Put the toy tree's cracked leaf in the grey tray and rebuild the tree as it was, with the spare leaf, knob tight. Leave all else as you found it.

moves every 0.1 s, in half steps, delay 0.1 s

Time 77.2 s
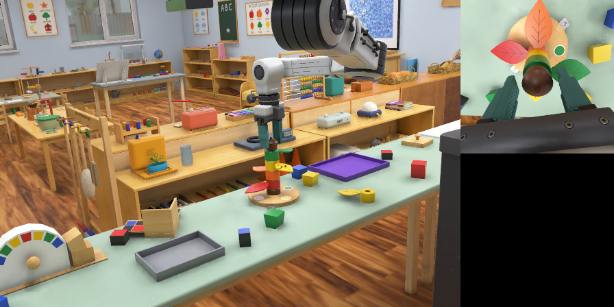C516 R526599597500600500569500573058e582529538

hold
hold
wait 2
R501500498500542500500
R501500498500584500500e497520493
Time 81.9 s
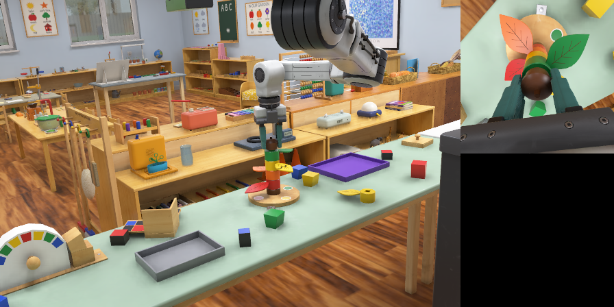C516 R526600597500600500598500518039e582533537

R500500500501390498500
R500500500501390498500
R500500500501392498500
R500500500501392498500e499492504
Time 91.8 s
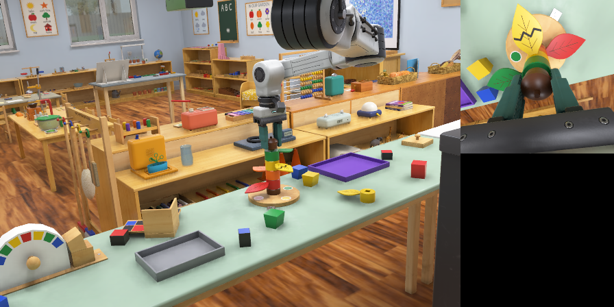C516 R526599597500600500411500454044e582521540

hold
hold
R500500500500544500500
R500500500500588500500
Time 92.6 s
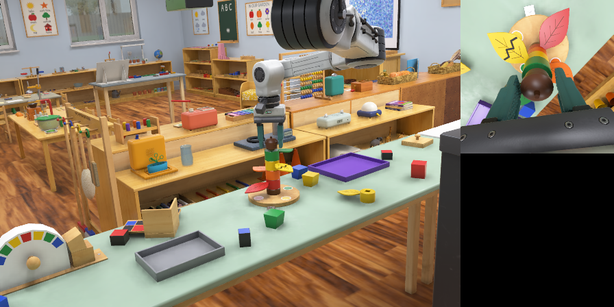C516 R526599597500600500405500530050e582522540

R501498498500610500500
R502498501500608500500
R500500500502608501500
R500500500502608501500e502516494
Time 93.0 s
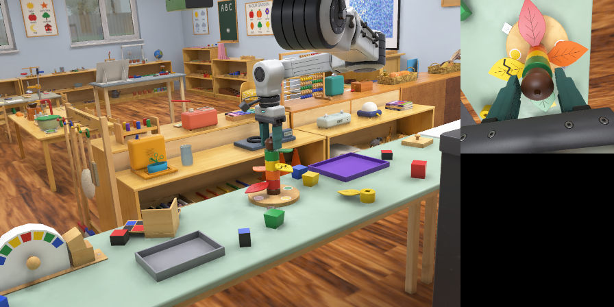C516 R526599597500600500453500588050e582525539

R501500498500610500500
R500500500500610500500
R500498500500608500500
R500500497500608500500e499516494
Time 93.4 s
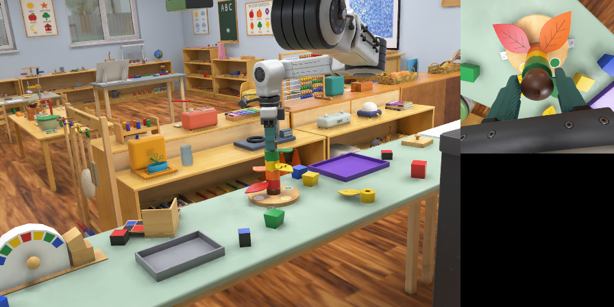C516 R526599597500600500529500596050e583527538

R500500500500608500500
R500500500500608500500
R500498500500610500500e497520493
R500500500500610500500
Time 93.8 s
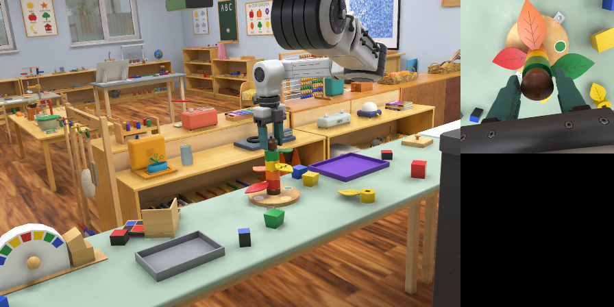C516 R526599597500600500588500548050e582530538

R500500500500608500500
R500500500500608500500
R500498500500608500500
R501498498500610500500
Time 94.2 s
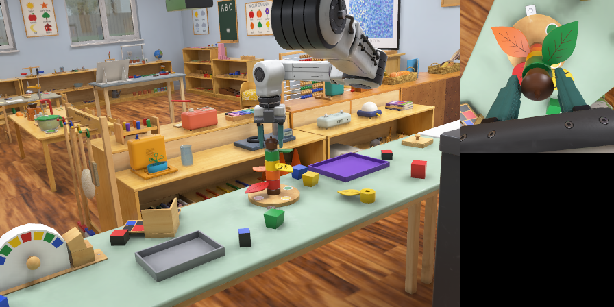C516 R526599597500600500596500472050e581534536

R498500499500610500500e493524493
R500500500500608500500
R500500500500608500500
R500498500501608498500
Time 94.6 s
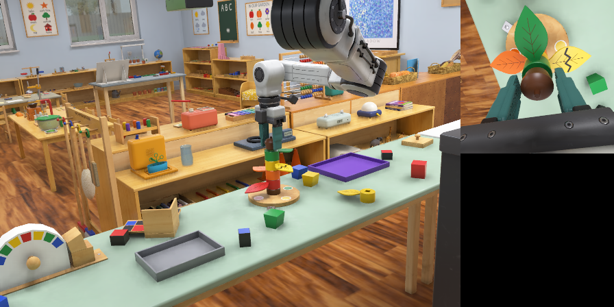C516 R526599597499600500549500413050e580539535

R498500499500608500500
R500500500500610500500
R500500500500610500500e487528491
R500498500500602500500
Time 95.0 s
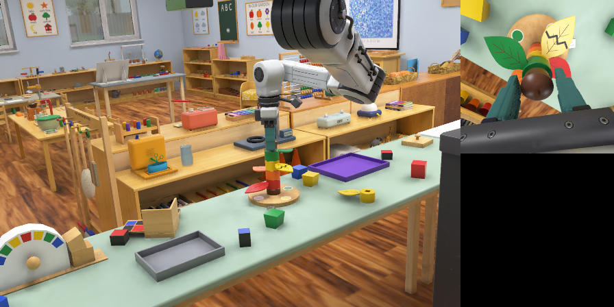C516 R526599597500600500473500404050e579543533

R500500500500564500500
R501498498500526500500
hold
R500500500500500500460
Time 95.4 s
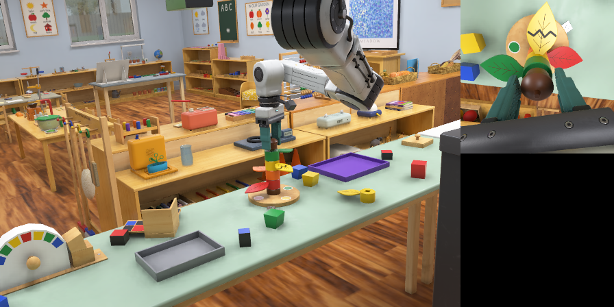C516 R526599597500600500438500421050e577546532

R500500500500498500460
R500500500500498500460
hold
hold
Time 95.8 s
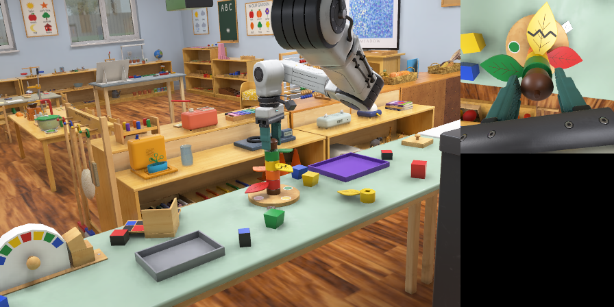C516 R526599597500600500439500421049e577546532

R500498500500500500460
R498498499500500500490
R498498499500500500490
R500498500500494500490
R500498500500458500500
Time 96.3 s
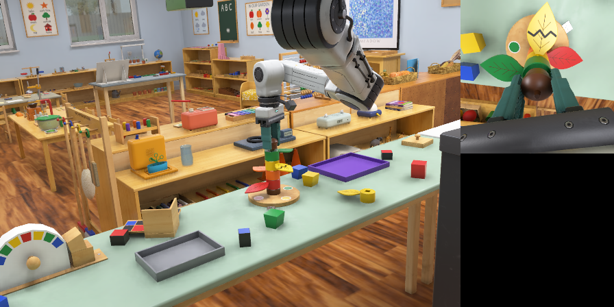C516 R526599597500600500439500421040e577546532

R500498500500418500500
R500498500500396500500
R500498500500392500500
R498498499500390500500
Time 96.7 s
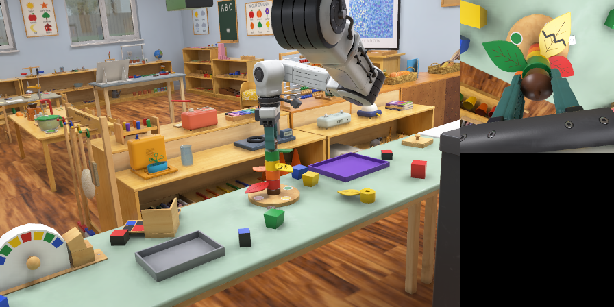C516 R526599597500600500482500402040e579543533

R498498499500390500500
R498498499500392500500
R498498499500392500500
R500498500500390500500e505482506
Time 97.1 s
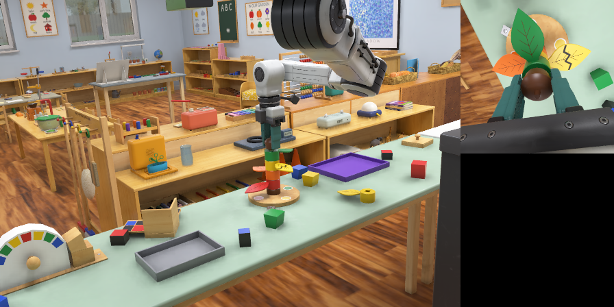C516 R526599597500600500557500418040e580538535

R498498499501390498500
R498498499501392498500
R500498497500392500500
R500498497498390499500
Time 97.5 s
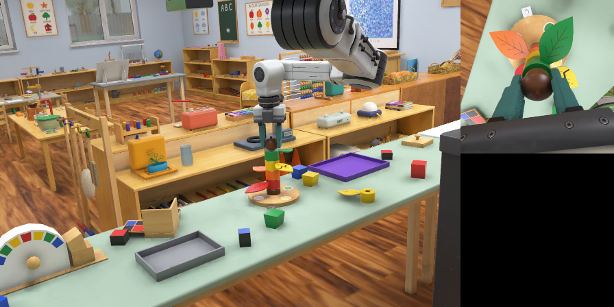C516 R526599597500600500598500481040e582534536

R500498497498390499500e502486504
R500498497500392500500
R500498497500392500500
R501498498500390497500
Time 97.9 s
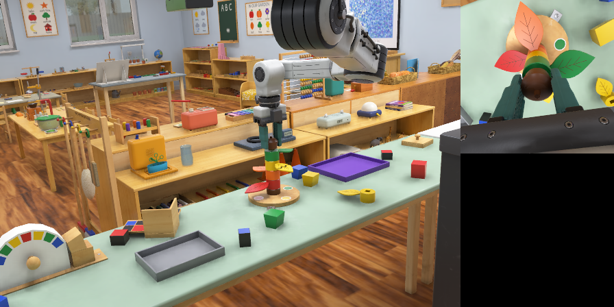C516 R526599597500600500583500556040e582531537

R501498498500390497500
R501498498501392498500
R501498498500392500500e500492503
R501498498501390498500
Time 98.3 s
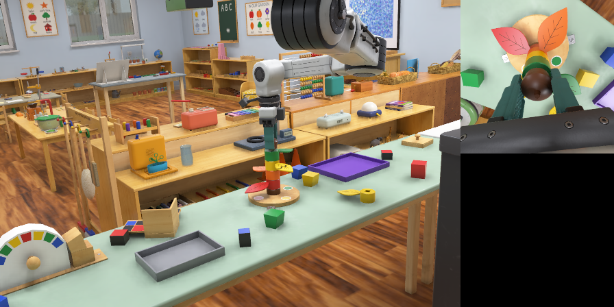C516 R526599597500600500520500598040e583527539

R500498500501390498500
R500498500500392500500
R500498500500392500500
R500498500500390500500
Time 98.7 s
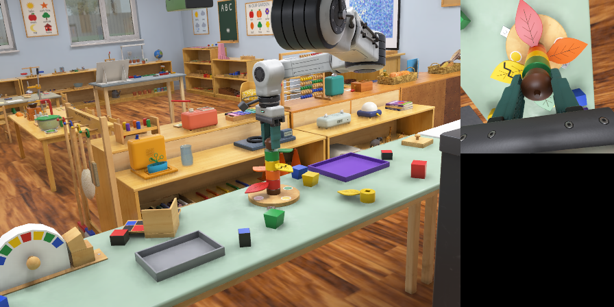C516 R526599597500600500446500584040e583525539

R500498500500390500500
R500498500500392500500e503492500
R500498500500392500500
R500498500500390500500
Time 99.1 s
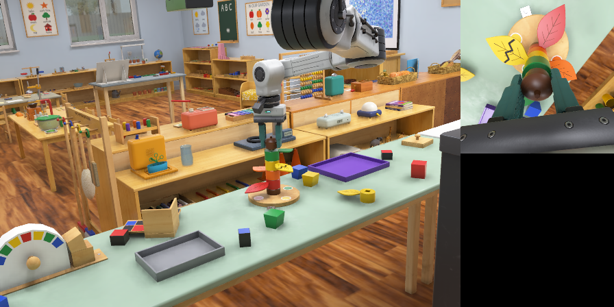C516 R526599597500600500402500521040e583522540

R500498500500398500500
R500498500500434500500
R500498500500474500510
hold
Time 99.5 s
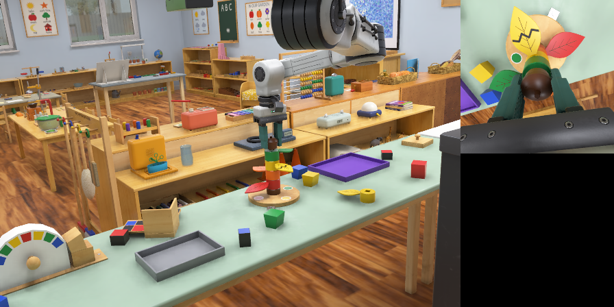C516 R526599597500600500410500457040e582520540

hold
hold
hold
hold
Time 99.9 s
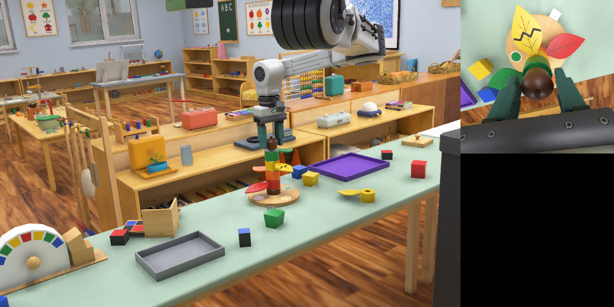C516 R526599597500600500411500455050e582520541

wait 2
R500500497500542500500
R498500499500586500500e501514496
R500500500500608500500
R500500500500608500500
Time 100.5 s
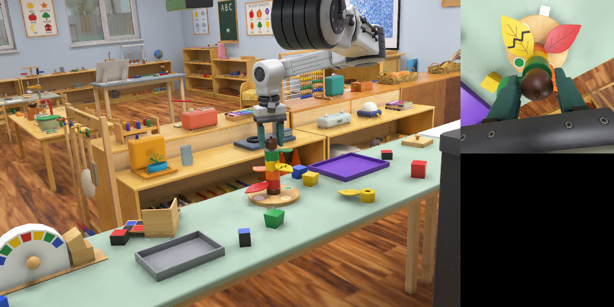C516 R526599597500600499400500492050e583521540

R500498500500608500500
R500498500500608500500
R500500500500610500500
R501500498500610500500e502516494
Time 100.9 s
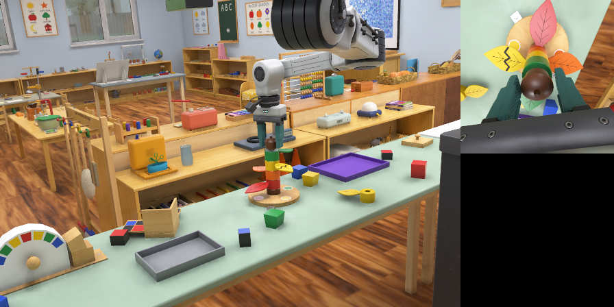C516 R526599597500600499423500564050e582523540

R500500500500608500500
R500498500501608498500
R500500500501608498500
R500500500502608501500
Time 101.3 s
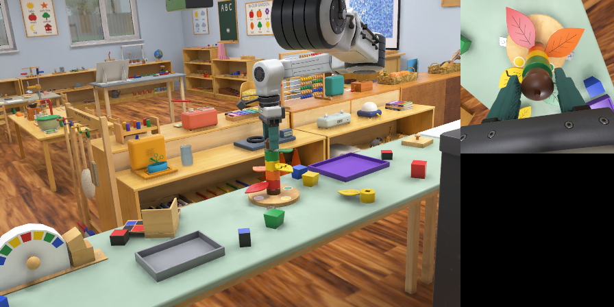C516 R526599597500600499491501600050e582526539

R500498500502610501500e500520493
R501498498500610500500
R501500498500608500500
R500500500500608500500
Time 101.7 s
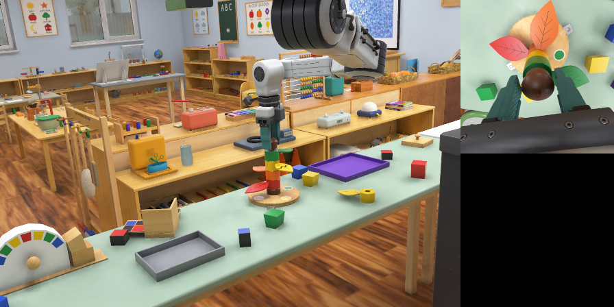C516 R526599597500600500563500577050e582529538

R500500500500608500500
R500500500500608500500
R500498500500610500500e497520493
R500498500500610500500
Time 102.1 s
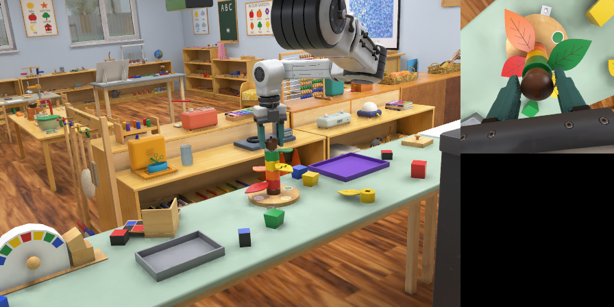C516 R526599597500600500599500511050e582532537

R498500499500608500500
R500500500501608498500
R500500500500608500500
R500500500500608500500
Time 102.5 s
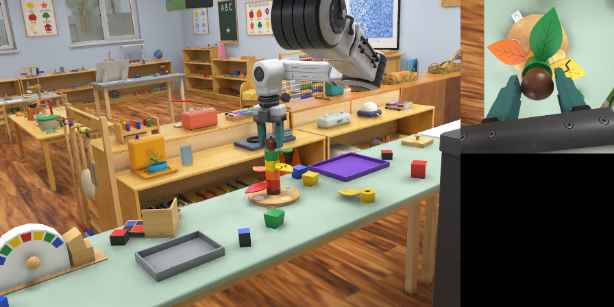C516 R526599597500600500578500438050e581536536

R500498500500608500500e494524491
R498500499500608500500
R500500500500610500500
R501500498500610500500
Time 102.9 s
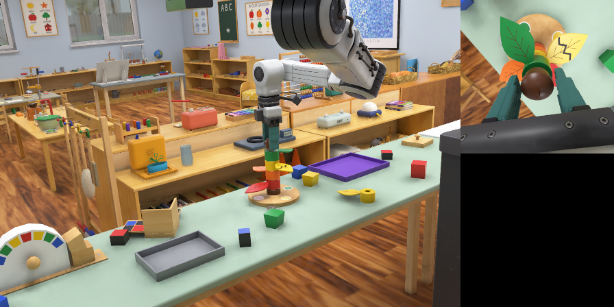C516 R526599597500600500512500401050e580540534

R500498500500608500500
R500498500500600500500
R500498500500566500500
hold
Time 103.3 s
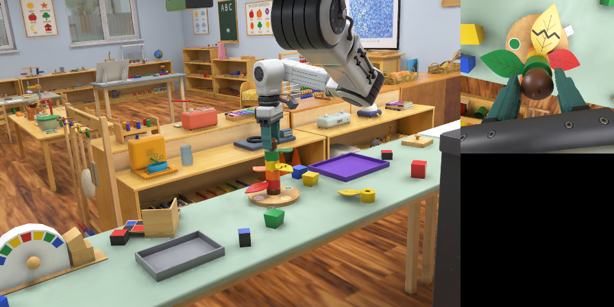C516 R526599597500600500443500418050e578544533

hold
R500500500500500500460
R500500500500500500460
R500500500500500500460
hold
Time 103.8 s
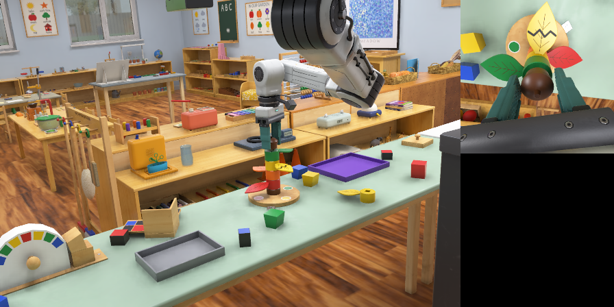C516 R526599597500600500439500421048e578545533

R500498500500500500460
R500498500500500500490
R500498500500492500490
R500498500500456500490
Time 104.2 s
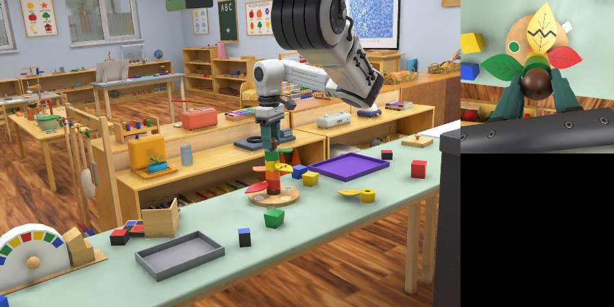C516 R526599597500600500439500421040e578545533

R500498500500418500500
R500498500500396500500
R500498500501392498500e508482506
R500498500501392498500
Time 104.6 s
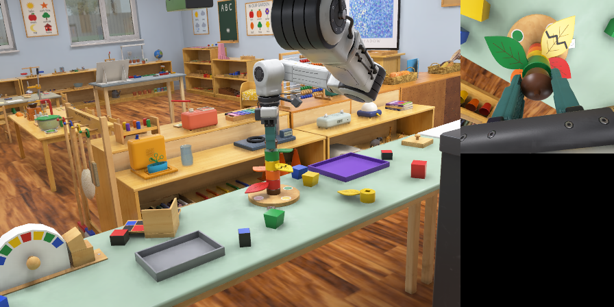C516 R526599597500600500493500400040e579542534

R500498500500392500500
R500498500500390500500
R500498500500390500500
R500498500500390500500
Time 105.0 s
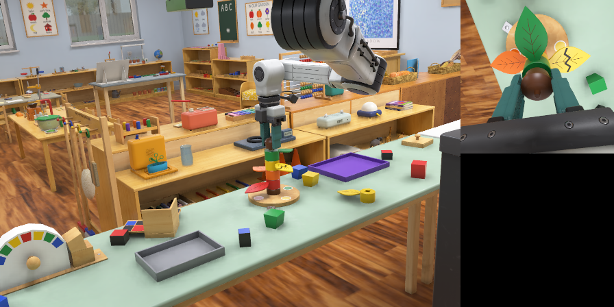C516 R526599597500600500565500424040e581538535

R500498500500392500500
R500498500500392500500
R500498500500392500500
R500498500500390500500e503488502
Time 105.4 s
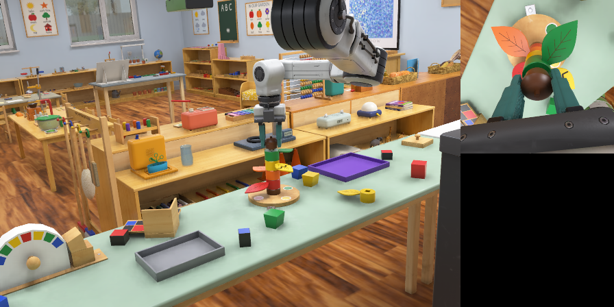C516 R526599597500600500600500491040e582533537

R500498500500390500500
R500498500500390500500
R500498500500392500500
R500498500500392500500
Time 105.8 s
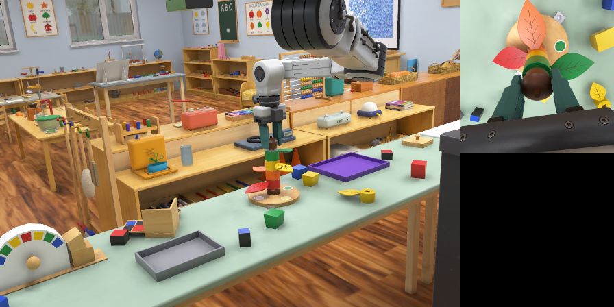C516 R526599597500600499577500564040e582530538

R500498500500392500500
R498498499500390500500
R498498499500390500500e502492501
R498498499500390500500
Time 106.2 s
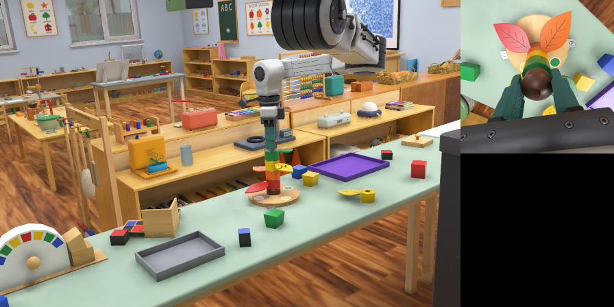C516 R526599597500600500510500600040e583526539

R500498500500392500500
R500498500500392500500
R500500500500392500500
R498500499500390500500
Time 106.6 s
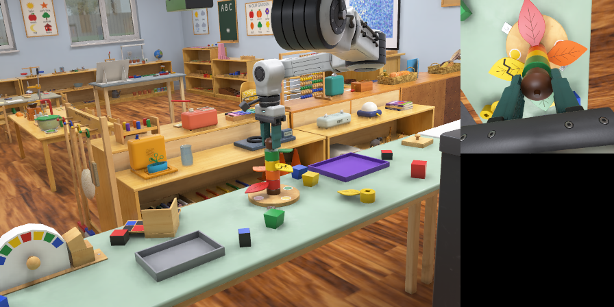C516 R526599597500600500437500578040e583524539

R498498499500390500500
R498498499500390500500
R500498497500392500500e499498502
R501498498500392500500
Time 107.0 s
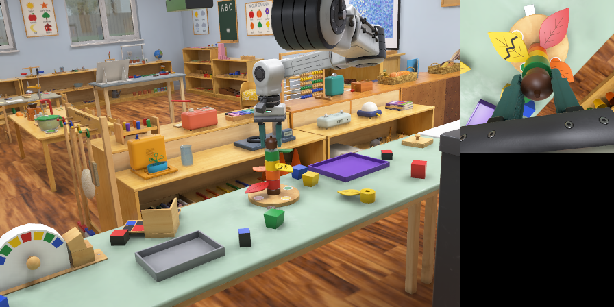C516 R526599597500600500401500511040e583521540

R501498498500398500500
R501498498500434500500
R500500497500474500510
hold
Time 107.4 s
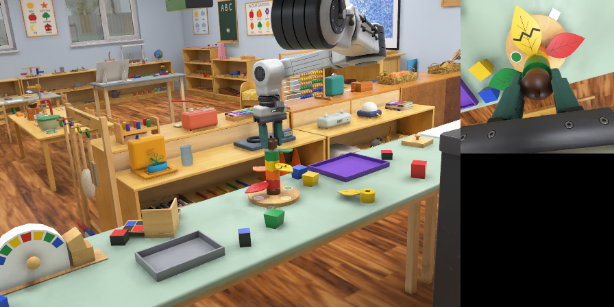C516 R526599597500600500411500455040e583521540

hold
hold
R502498501
hold
